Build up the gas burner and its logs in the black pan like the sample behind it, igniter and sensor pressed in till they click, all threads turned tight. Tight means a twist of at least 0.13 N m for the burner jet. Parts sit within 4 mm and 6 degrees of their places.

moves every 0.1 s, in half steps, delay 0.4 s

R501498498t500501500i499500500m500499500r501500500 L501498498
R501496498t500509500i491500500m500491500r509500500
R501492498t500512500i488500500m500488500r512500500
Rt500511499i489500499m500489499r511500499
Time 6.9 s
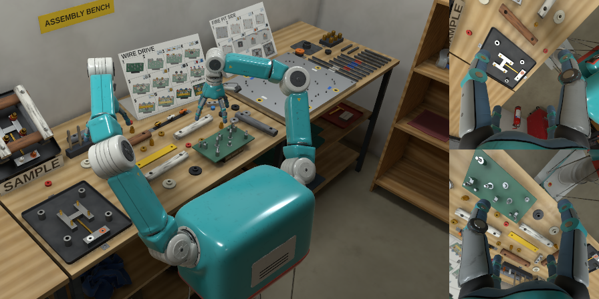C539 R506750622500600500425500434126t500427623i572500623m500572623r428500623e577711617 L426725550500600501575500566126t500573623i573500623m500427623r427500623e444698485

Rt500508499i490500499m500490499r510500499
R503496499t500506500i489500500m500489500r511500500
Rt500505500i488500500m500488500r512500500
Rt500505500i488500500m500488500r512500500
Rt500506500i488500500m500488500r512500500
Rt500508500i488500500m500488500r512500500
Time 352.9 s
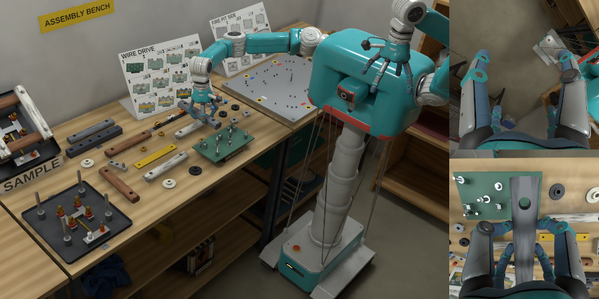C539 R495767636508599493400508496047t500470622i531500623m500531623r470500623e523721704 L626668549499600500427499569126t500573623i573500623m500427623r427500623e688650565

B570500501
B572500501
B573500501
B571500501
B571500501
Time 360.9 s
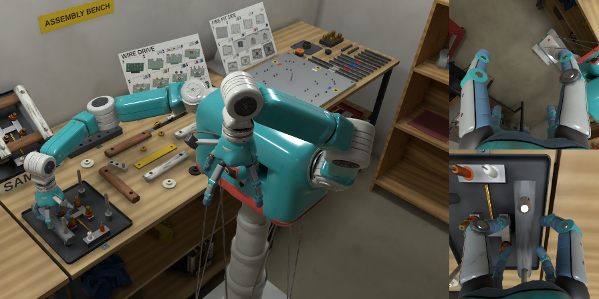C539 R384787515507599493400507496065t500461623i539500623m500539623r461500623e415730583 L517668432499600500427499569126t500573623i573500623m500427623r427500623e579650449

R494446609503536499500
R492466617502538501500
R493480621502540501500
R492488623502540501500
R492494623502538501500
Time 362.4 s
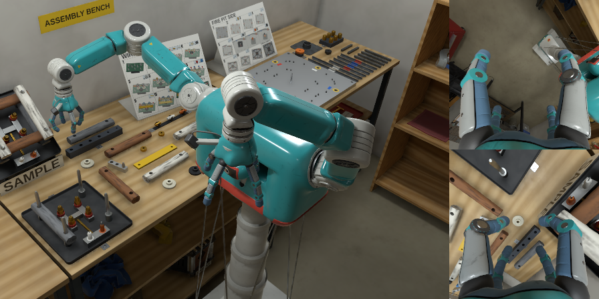C539 R378756599498600492439505579065t500461623i539500623m500539623r461500623e438688642 L517668432499600500427500569126t500573623i573500623m500427623r427500623e579650449

R492534612499538502500
R494556604497534501500
R495574585500528500500
R496584559500518500500 L499498502
R498578534500510500500
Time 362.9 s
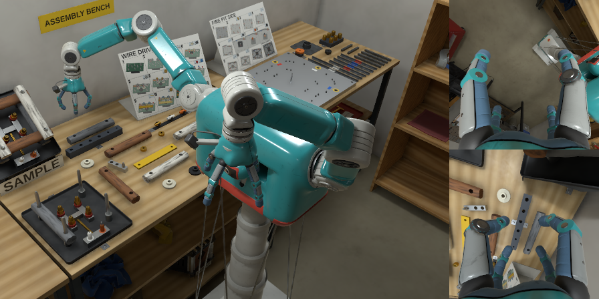C539 R375759632495600492473506596065t500461623i539500623m500539623r461500623e445680644 L517668432499600500427499569126t500573623i573500623m500427623r427500623e579650449

R500562515
R502536505
R502514501
hold
hold
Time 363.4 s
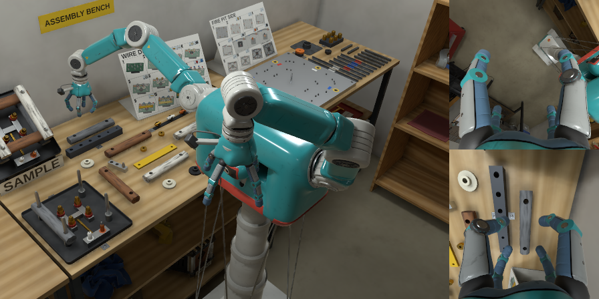C539 R373779652493599492495508600065t500461623i539500623m500539623r461500623e440690645 L517668432499600500427499569126t500573623i573500623m500427623r427500623e579650449

hold
hold
hold
R500498500
hold
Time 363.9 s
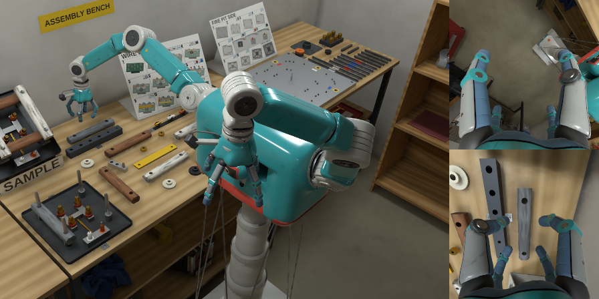C539 R374784653493599492496507600065t500461623i539500623m500539623r461500623e438693645 L517668432499600500427499569126t500573623i573500623m500427623r427500623e579650449

hold
R500518500500502500500
R502540501
R501562503
R501576503
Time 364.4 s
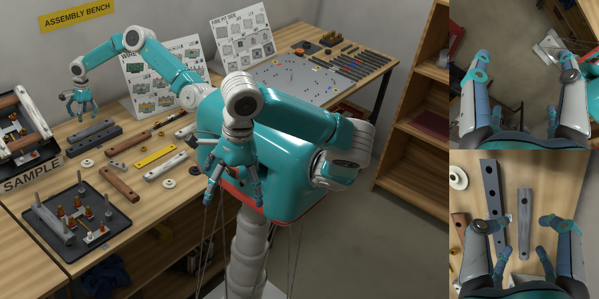C539 R373784653493599492496507600065t500461623i539500623m500539623r461500623e438693645 L517668432499600500427500569126t500573623i573500623m500427623r427500623e579650449

R501570503
R501554503
R502538501
R503526499
R500512500
